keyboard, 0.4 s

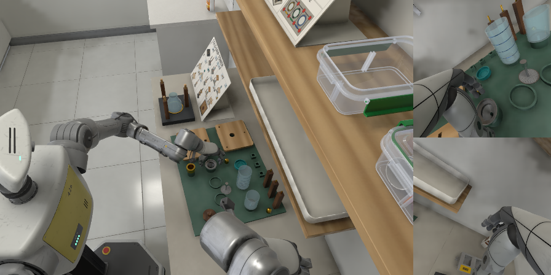R 146 671 173, 0 100 0, 100 0 1, 104, tips 9 -10 133, 25 112 135, 7 113 135, -11 113 131. L 25 1136 750, 0 100 0, -96 0 -29, 74, tips 11 -6 134, 26 -96 136, 7 -96 136, -11 -44 71. Base. Camera 1200, 0 78 62, 100 0 0

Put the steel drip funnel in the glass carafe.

L> f12 s1 x10 thumb 0 -2 0 index 0 3 -1 middle 0 2 0
